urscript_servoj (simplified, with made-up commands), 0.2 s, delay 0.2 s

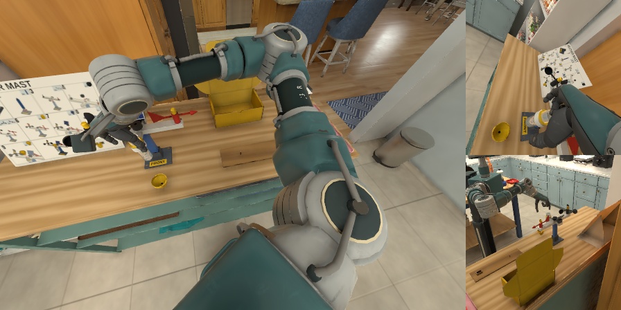R joints 100 45 -89 123 67 -69 51, 493 -23 222, 9 -4 -100, 84 53 5, 50, tips 15 2 124, 15 90 125, 6 43 73, -10 40 63, -22 40 57. Torso joints 721. Base. Head -44 56. Camera 105 -52 560, 41 -38 -83, -69 -73 0
servoj([1.7393, 0.7820, -1.5547, 2.1534, 1.1615, -1.2046, 0.8835])
rq_move(123)
set_thumb([0.015, 0.002, 0.124])
set_index([0.015, 0.090, 0.125])
set_middle([0.006, 0.043, 0.073])
set_ring([-0.010, 0.040, 0.063])
set_little([-0.022, 0.040, 0.057])
set_torso([0.721])
set_base([0.000, 0.000, 0.0000])
set_head([-0.7594, 0.9750])

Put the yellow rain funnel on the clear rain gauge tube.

servoj([1.6339, 0.7917, -1.6790, 2.2794, 0.9559, -1.0712, 0.7518])
rq_move(124)
set_index([0.015, 0.091, 0.125])
set_middle([0.006, 0.043, 0.074])
set_ring([-0.010, 0.040, 0.066])
set_little([-0.022, 0.040, 0.058])
set_torso([0.719])
set_base([0.000, 0.000, 0.0001])
set_head([-0.7575, 0.9746])
